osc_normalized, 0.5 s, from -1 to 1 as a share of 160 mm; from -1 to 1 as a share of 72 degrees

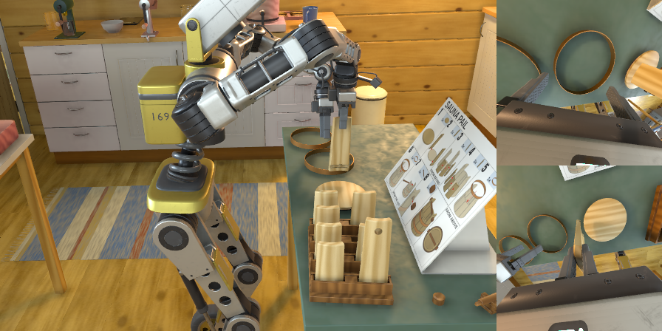R 413 111 1014, 0 7 -100, 2 -100 -7, 12. L 385 316 884, 1 -39 -92, 2 -92 39, 110. Base. Camera 230 -1203 1581, -7 88 -47, 100 5 -4

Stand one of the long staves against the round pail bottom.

[-0.021, -0.009, -0.294, 0.000, 0.000, 0.000, 1.00, 0.000, 0.000, 0.000, 0.000, 0.000, 0.000, -1.00, 0.000, 0.000, 0.000]
